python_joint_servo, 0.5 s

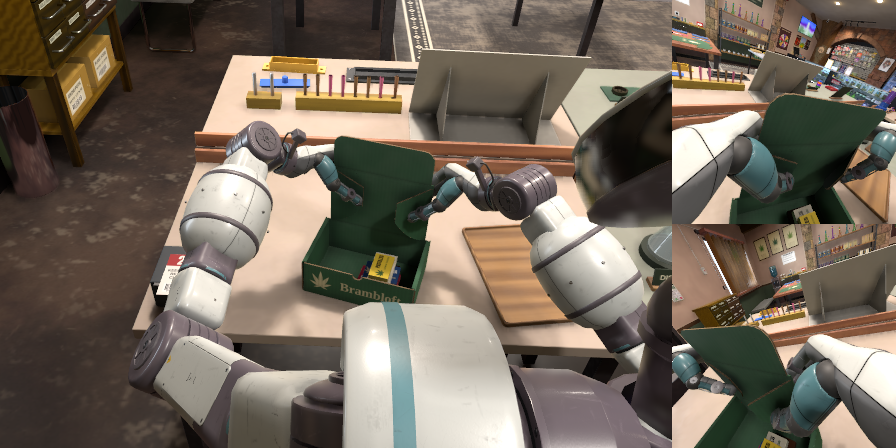R joints 55 15 -33 98 33 -61 62, 798 80 953, 6 73 -68, 99 -12 -4, 26, tips 20 25 153, 30 70 155, 6 72 155. L joints 63 33 -23 74 87 -71 6, 827 202 954, -27 -69 -67, -94 33 3, 7, tips 22 -43 152, 30 -70 154, 6 -71 152. Torso joints 490. Base. Camera -138 244 1686, 76 0 -65, 2 -100 3
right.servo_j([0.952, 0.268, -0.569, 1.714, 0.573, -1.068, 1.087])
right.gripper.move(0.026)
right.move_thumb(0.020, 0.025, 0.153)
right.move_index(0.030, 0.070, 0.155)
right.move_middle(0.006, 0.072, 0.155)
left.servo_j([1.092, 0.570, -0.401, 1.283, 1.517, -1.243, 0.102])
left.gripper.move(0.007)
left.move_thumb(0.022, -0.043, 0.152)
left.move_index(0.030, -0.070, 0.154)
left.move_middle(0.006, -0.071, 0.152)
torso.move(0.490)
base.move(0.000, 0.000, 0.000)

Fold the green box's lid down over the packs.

right.servo_j([0.955, 0.267, -0.573, 1.711, 0.563, -1.073, 1.107])
right.gripper.move(0.009)
right.move_thumb(0.022, 0.038, 0.151)
right.move_index(0.029, 0.060, 0.153)
right.move_middle(0.006, 0.066, 0.153)
left.servo_j([1.090, 0.569, -0.403, 1.284, 1.514, -1.240, 0.102])
left.gripper.move(0.000)
left.move_thumb(0.025, -0.059, 0.147)
left.move_index(0.030, -0.058, 0.149)
left.move_middle(0.007, -0.063, 0.147)
